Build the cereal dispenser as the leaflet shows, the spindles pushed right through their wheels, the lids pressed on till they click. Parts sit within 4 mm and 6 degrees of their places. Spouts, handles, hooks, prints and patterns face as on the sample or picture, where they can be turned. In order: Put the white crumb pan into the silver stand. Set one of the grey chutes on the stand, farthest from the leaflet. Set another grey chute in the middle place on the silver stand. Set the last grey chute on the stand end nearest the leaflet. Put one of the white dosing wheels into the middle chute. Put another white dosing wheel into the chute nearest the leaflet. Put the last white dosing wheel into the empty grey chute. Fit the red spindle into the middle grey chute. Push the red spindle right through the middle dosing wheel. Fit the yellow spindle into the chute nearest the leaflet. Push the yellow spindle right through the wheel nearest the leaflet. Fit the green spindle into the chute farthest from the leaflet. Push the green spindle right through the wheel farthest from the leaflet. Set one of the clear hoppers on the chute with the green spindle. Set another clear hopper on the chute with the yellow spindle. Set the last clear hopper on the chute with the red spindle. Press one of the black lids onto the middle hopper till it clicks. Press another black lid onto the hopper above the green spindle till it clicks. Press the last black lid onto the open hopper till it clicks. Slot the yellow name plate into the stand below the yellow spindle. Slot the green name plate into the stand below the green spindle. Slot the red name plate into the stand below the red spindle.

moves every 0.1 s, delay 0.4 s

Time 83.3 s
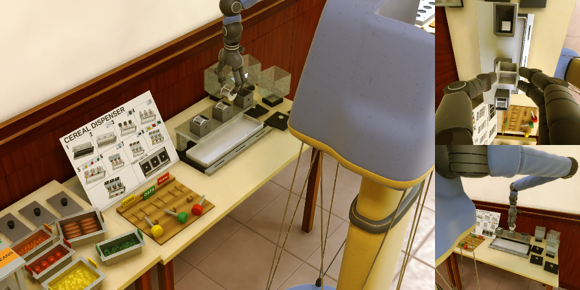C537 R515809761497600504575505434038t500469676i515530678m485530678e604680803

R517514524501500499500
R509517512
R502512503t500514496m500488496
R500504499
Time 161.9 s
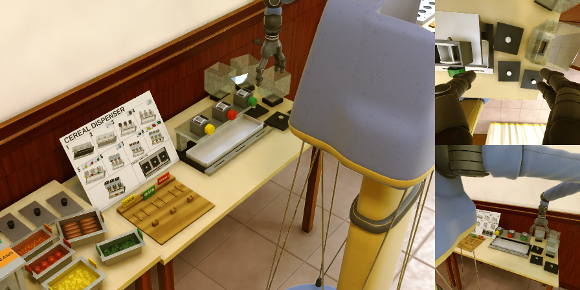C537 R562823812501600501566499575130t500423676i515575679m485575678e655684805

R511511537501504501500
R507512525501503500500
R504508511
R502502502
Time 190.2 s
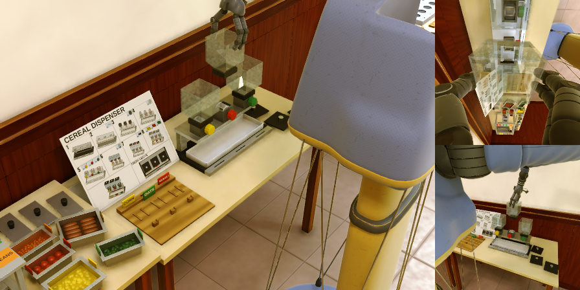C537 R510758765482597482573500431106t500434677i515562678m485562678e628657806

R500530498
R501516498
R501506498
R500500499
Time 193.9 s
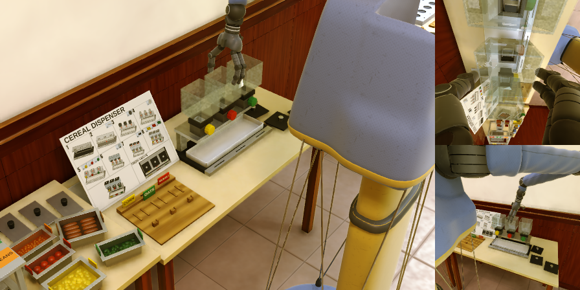C537 R509794761483596480577500436116t500429676i515567678m485567678e621674806

hold
hold
hold
R500499499
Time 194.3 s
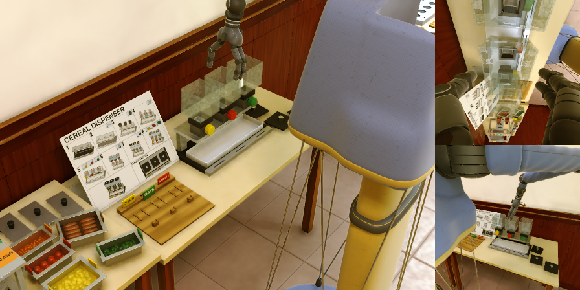C537 R509789761483596480577500436125t500425676i515573678m485573678e622671806

hold
R500499499
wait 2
R502487499501500500500t500510500i500492500m500492500
R505476501502500499500t500514500i500489500m500489500
R514470506502501499500i500488500m500489500
R525472512502501498500i500488500m500488500e524484501
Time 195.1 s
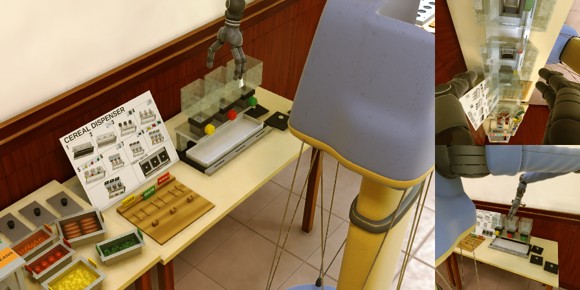C537 R509789761483596480577500436125t500425676i515573678m485573678e622671806

R536482518503501497500t500503500i500488500m500488500e533487501
R542491523503501497500t500503500i500488500m500488500e538493500
R545501524503502496500t500506500i500488500m500488500e537500499
R545505524504502496500t500508500i500488500m500488500e535502498
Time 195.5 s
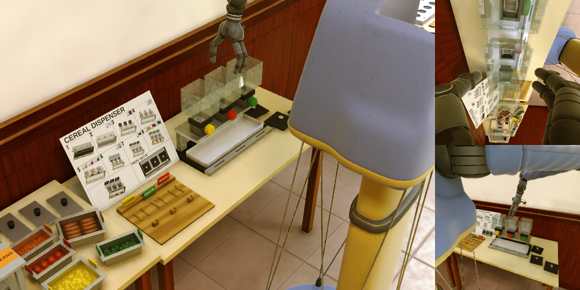C537 R511782763484597482576500436104t500437676i515563678m485564678e626668806

R544509523504502496500t500509500i500488500m500488500e535504498
R543510523504501496500t500509500i500488500m500488500e534503497
R544512523504502496500t500512500i500488500m500488500
R543513523504502496500t500512500i500489500m500489500
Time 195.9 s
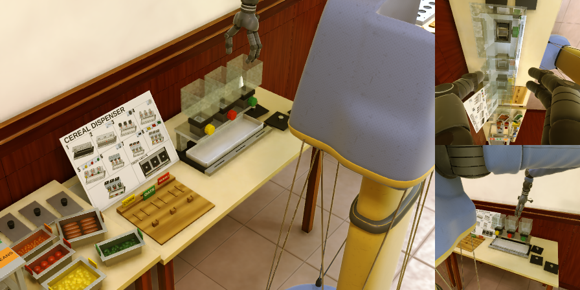C537 R528778773487598486575500434086t500441676i515550678m485550678e641664807

R544515522504502496500t500512500i500495500m500495500
R543517522504501496500t500512500i500496500m500496500
R542519522504501496500t500501500e530507494
R540521522504502497500t500504499i500494499m500493499e526507493
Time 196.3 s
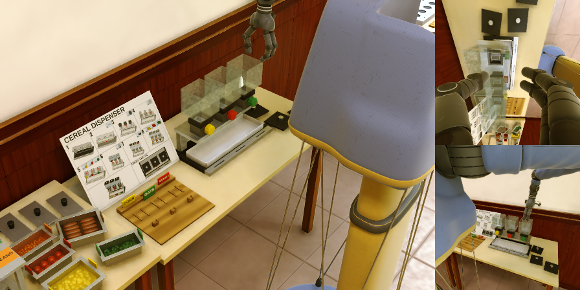C537 R547782783491599491573500432061t500452676i515536678m485536678e656665805

R540524521503502497500t500505500i500499500m500499500
R539526520503501497500t500507499i500496499m500497499
R537528519t500501500i500502500m500502500
R536531519t500501500
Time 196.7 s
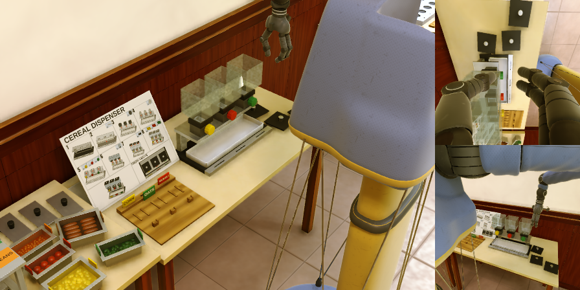C537 R565790794496600496572500431041t500466677i515529678m485530678e669669803

R534535518
R531537516e516510494
R528540514e510509496
R524541513e505509498
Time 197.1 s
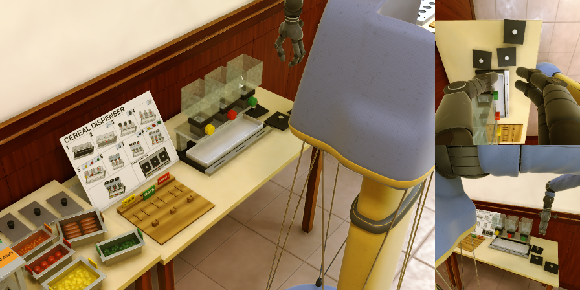C537 R581802803500600500571500429034t500470676i515526678m485526678e680673800

R521544511
R519545509
R516547507
R513549505
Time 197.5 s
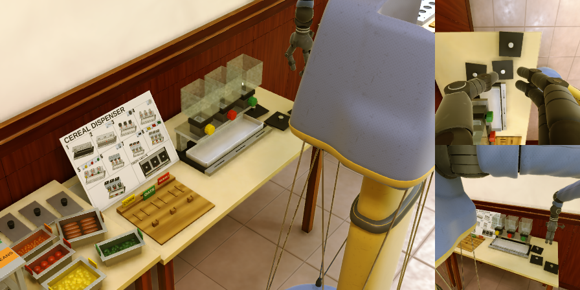C537 R595818811500600500571500429036t500470676i515528678m485528678e687677797

R509549503e479518506
R506548501
R503540500e486523502
R503531499e491523500
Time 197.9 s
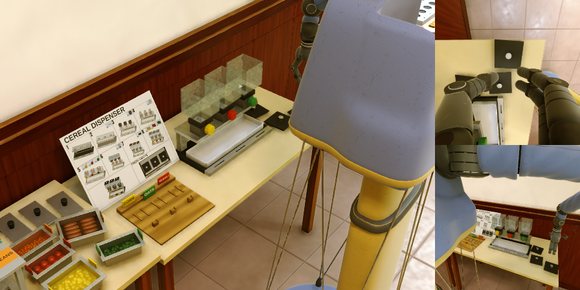C537 R602838816501600500571499429036t500470676i515528678m485528678e685683798

R502516499e497514499
Re497506500
R499498498
hold
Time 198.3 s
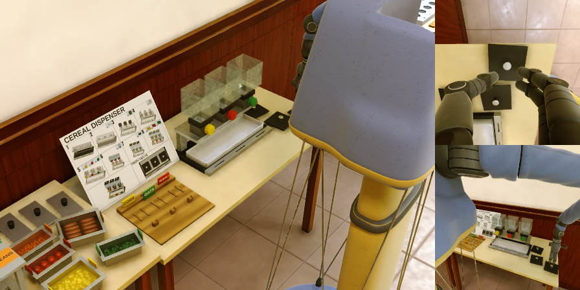C537 R605858818501600500571499429036t500470676i515528678m485528678e677691800

hold
hold
R500498500
hold
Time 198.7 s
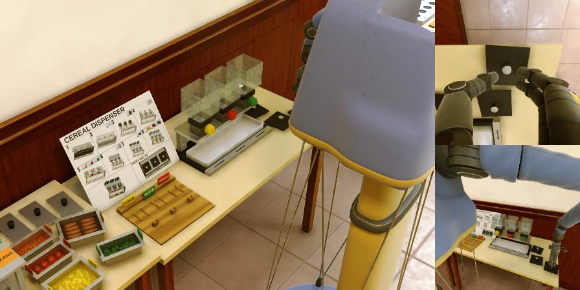C537 R606863818500600500571500429036t500470676i515528678m485528678e676694800

hold
hold
R500507501t500504500i500496500m500496500
R500516503
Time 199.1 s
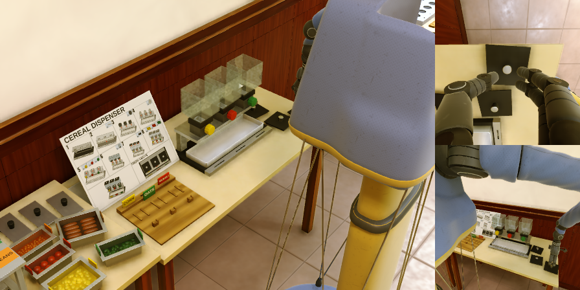C537 R605863818500600500571500429036t500470676i515528678m485528678e676694800

R501520503i500496500m500496500
R501518501t500504500i500496500m500496500
R500512500i500496500m500496500
R500506499t500504500i500496500m500496500
R500501499t500504500i500496500m500496500
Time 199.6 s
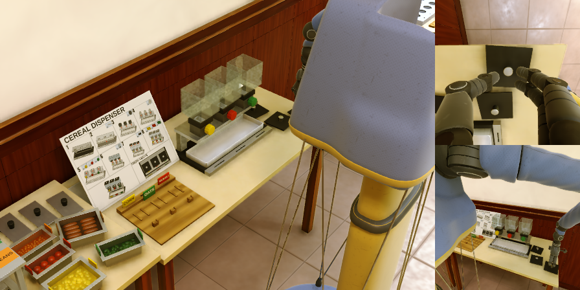C537 R605867819500600500571500429031t500473676i515526678m485526678e674696800

Ri500496500m500496500
Rt500504500i500496500m500496500
Rt500504500i500496500m500496500
Rt500501500i500496500m500496500
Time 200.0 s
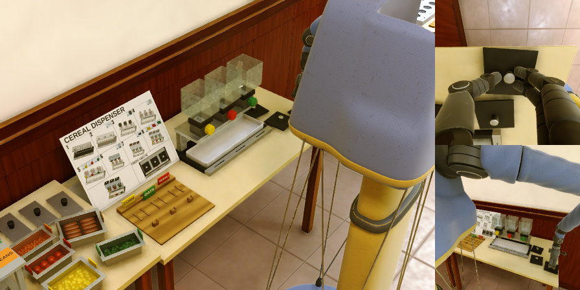C537 R605873820500600500571500429023t500477676i515522678m485521678e671700800

Ri500499500m500499500
Rt500507498i500495498m500495498
Rt500515494i500491496m500490496
R500497499t500519491i500487494m500486494
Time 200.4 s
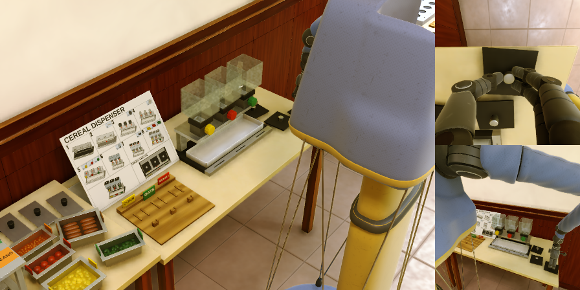C537 R606873819500600500571500429014t500480676i515517678m485517678e671700800

R500488498t500518492
R499477495i500486495m500485495
R496466484m500485494
R492459472e516482498
R488458463500499500500e514484498
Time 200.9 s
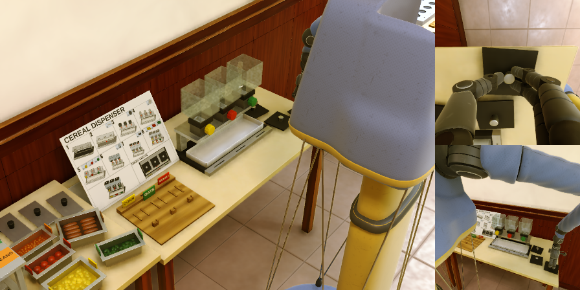C537 R606873819500600500571500429011t500482676i515516677m485516678e671700800

R486461457e511487498
R486466455e506491499
R484466455499499500500e501492500
R483466455
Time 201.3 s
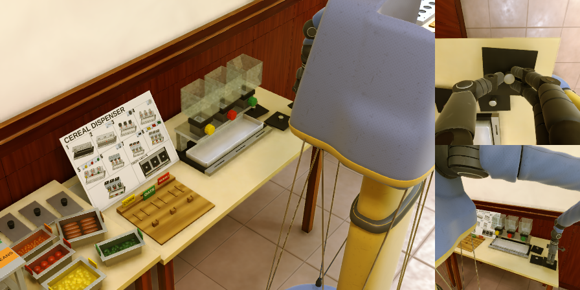C537 R604861814500600501571501429011t500483675i515516678m485516678e677694799

R482465455499499499500
R480465456
R478464457499499499500
R476464461e482492507
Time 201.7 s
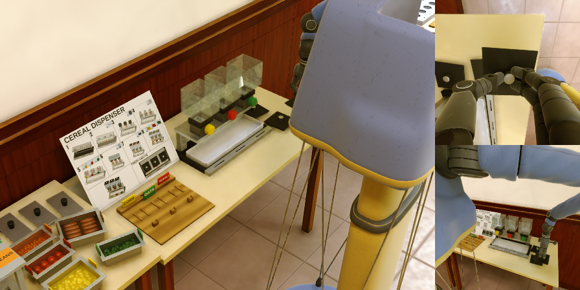C537 R597844794499600501572501431011t500483675i515516678m485516678e681689799

R473463463499499500500e477490508
R470461465500499500500
R469461467
R467461471499499499500
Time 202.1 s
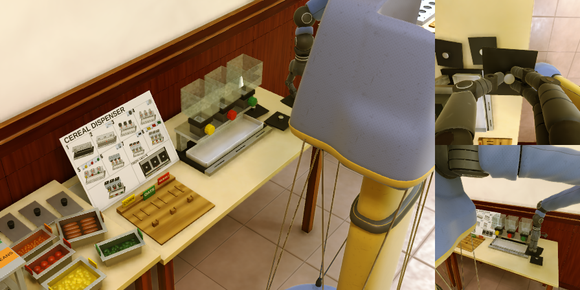C537 R589830776500600501573501431011t500483675i515516678m485516678e679686800

R465461474499499499500
R462461479e458484507
R459461482500499500500e457481506
R457461487500498500500e458480504
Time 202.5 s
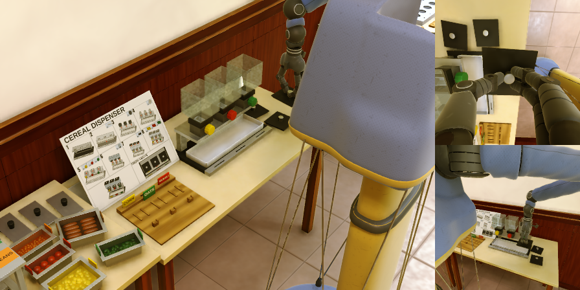C537 R577814762499600501573501432011t500483675i515516678m485516678e667682803

R457462490e460480502
R456463495
R454464498500499500500
R454466502
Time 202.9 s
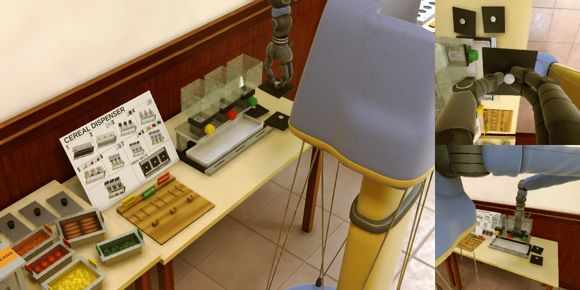C537 R561798754500600500574501433011t500483675i515516678m485516678e648676806

R453467505500499500500e465478496
R452469507e463463493
R451472508500499500500e461451489
R451480508e461465488
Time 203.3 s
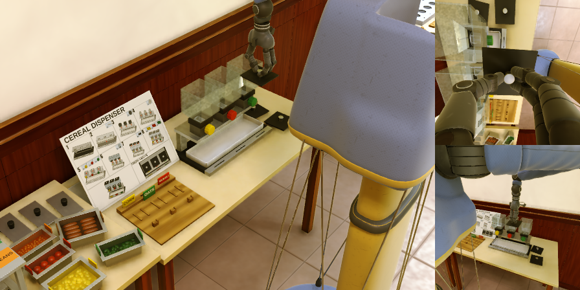C537 R542783752500600500576501435011t500483675i515516678m485516678e630667807

R451489508e463484490
R461508506
R472523505501499501500
R486531502
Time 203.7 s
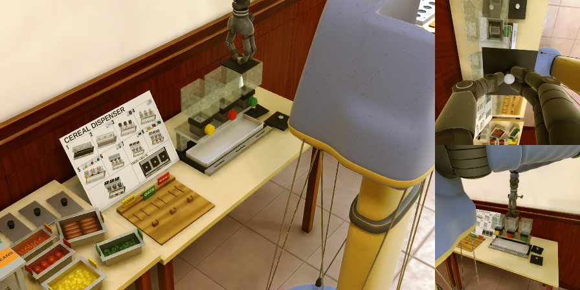C537 R521771756500600500576500436011t500483675i515516678m485516678e613652803

R496529500
R500518498
R501508498500500501500
R500502498
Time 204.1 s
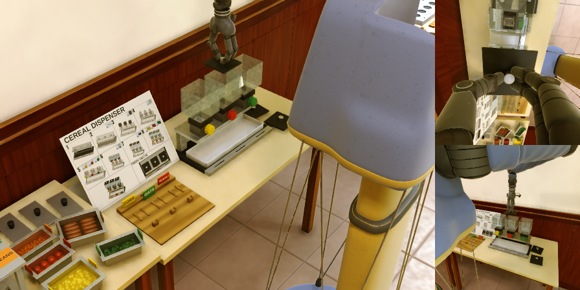C537 R507774758501600500577499436011t500483675i515516678m485516678e599650800

R501501498
hold
hold
hold
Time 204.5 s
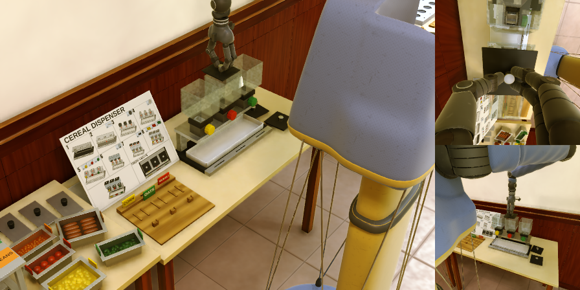C537 R505783759500600500577500436011t500483675i515516678m485516678e596656800

hold
hold
R501499497
hold
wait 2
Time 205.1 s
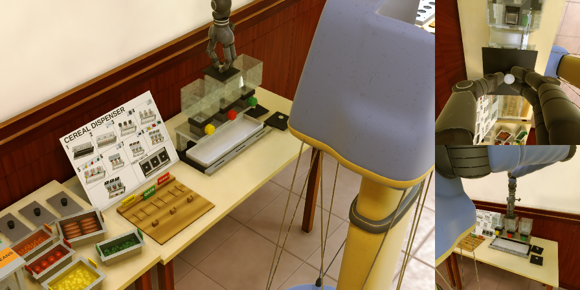C537 R505784759500600500577500436011t500483675i515516678m485516678e596656800

R501499499
R501500501500500499500
R502500502
R502500501499500499500
R503501501499500499500
R502501502
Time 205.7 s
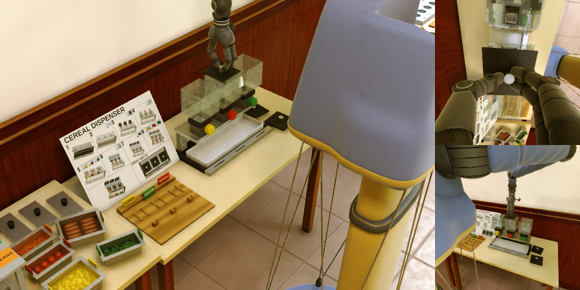C537 R506784759500600500577500436011t500483675i515516678m485516678e597657800

R502501502500500498500
R502501501
R501501500t500516494i500485494
R501502500e500501500
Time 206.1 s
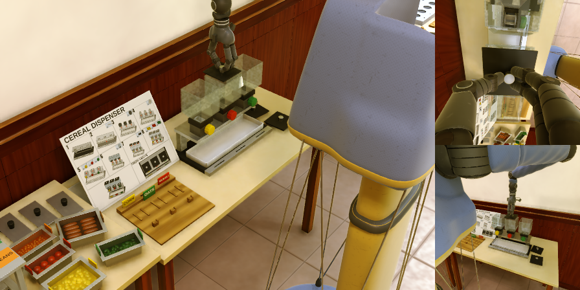C537 R507785760501600499577498436011t500483675i515516678m485516678e597657800

R500503499500500500500
R500503498
R501503498
R501503498
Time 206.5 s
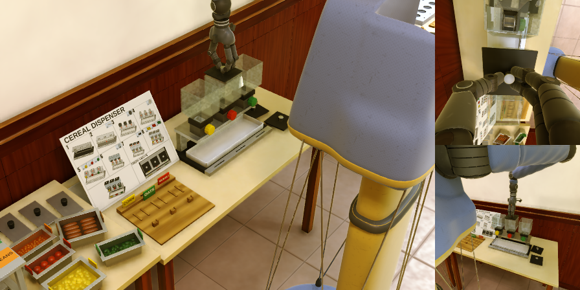C537 R507786761503600499577497436011t500483675i515516678m485516678e596658800

R500502499
hold
hold
hold
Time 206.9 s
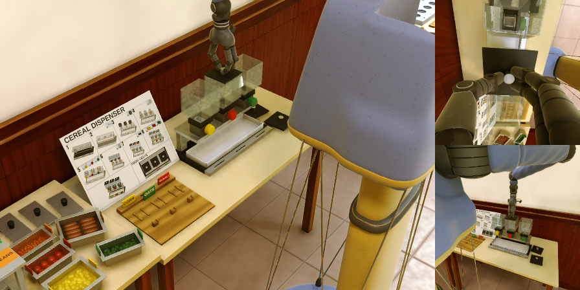C537 R507788761503600498577497436011t500483676i515515678m485516678e596658800

R501502498
R501504498
R500506498
R500509499
R500510499
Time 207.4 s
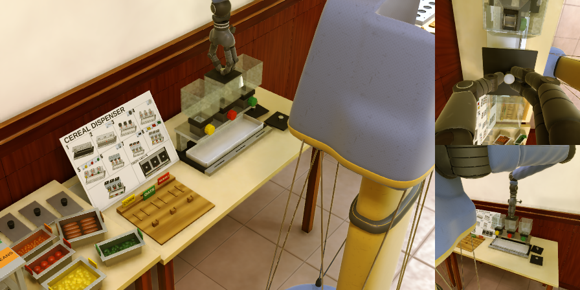C537 R507789761503600498577497436011t500483676i515516678m485516678e596659800

R501512498t500517493i500486495m500486495
hold
hold
R501508498t500508497i500493498m500493498
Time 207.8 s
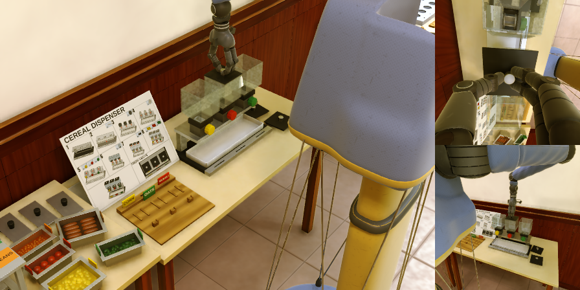C537 R507789761503600499577497436010t500483675i515516677m485516677e596659800

R501505498t500499500i500499500m500499500
R501502498t500498500i500501500m500501500
R501499498t500497500i500502500m500502500
R501497498t500496500i500504500m500504500
R501495498500500500500t500491500i500509500m500509500
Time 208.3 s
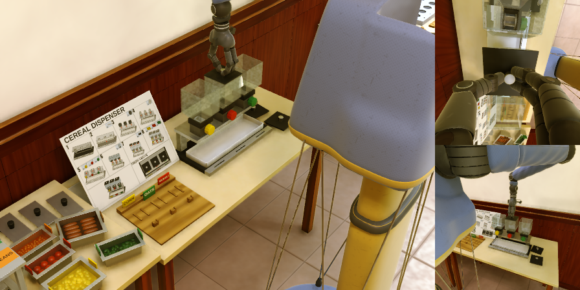C537 R507789761503600499577497436010t500484675i515516677m485516677e596660800

Rt500490501i500513500m500513500
Rt500492501
Ri500505500m500505500
R500498498t500498501
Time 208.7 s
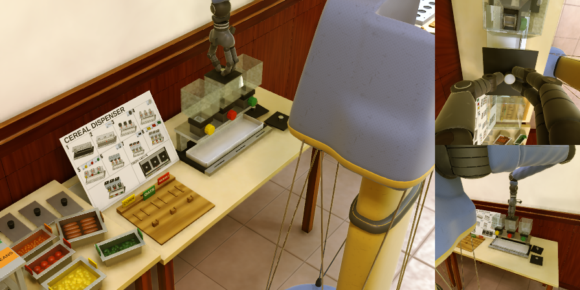C537 R507789761503600498577496436016t500480675i515519678m485519678e596659800

R500496498i500498501m500498501
R500487498t500503500i500498500m500498500
R501475498t500501500e506485500
R507466495i500499500m500499500e510481500
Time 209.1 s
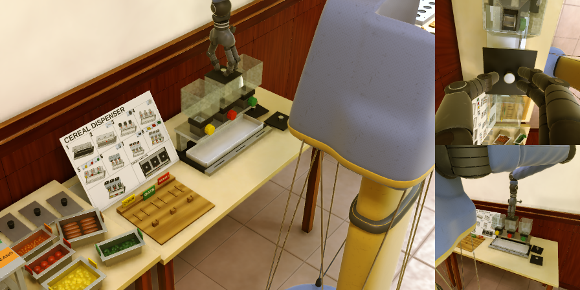C537 R508788761503600498577496436037t500471676i515530678m485531678e596659800

R514464492t500499500e518480502
R525476487t500499500
R534492483
R540509480
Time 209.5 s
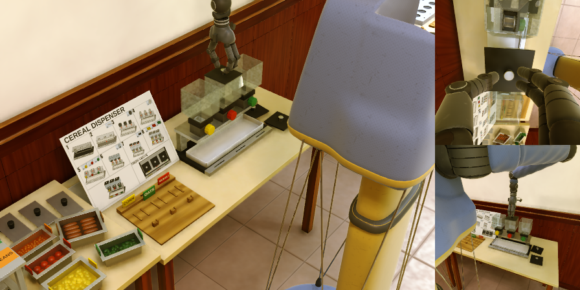C537 R508783761503600498577497436035t500472676i515529678m485529678e597656800

R542520479500500500500e525514507
R542528480e524518507
R540530481500499500500e523521507
R539533485e525524507
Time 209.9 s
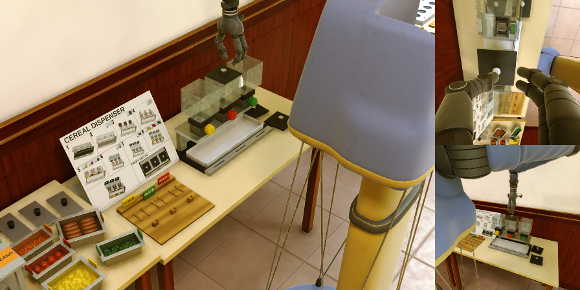C537 R517774757503600499577497436036t500471677i515528678m485529678e606650802

R538535489e526526506
R538537494500500500500e528527505
R536537499e531526505
R534539505e533526504
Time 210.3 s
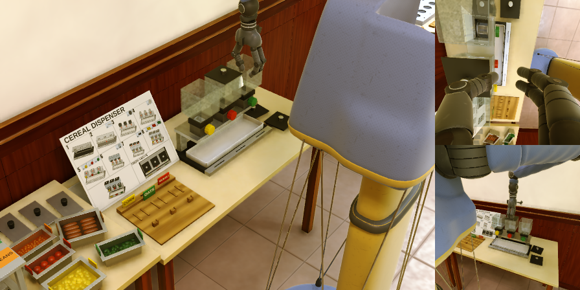C537 R532783750502600499577498436036t500470677i515528678m485529678e615657804

R532540511e535525502
R529540516500500501500
R526540521
R523538525501500501500e532517499
